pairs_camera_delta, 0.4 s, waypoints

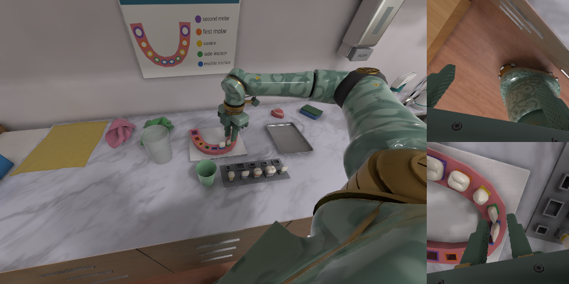R 67 -24 614, -1 70 71, 61 57 -55, 25. L -457 348 291, 0 71 71, 79 -44 43, 110. Base. Head -38 45. Camera 508, 0 -71 -71

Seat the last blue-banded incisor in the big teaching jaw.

R: position x=+27 y=+53 z=-63 rotation rx=-0.2 ry=+12.4 rz=+12.5 grip=+3 | L: position x=+0 y=+0 z=+0 | base forward=+0 left=+0 turn_left=+0.0 | head pan=+0.1 tilt=+0.0
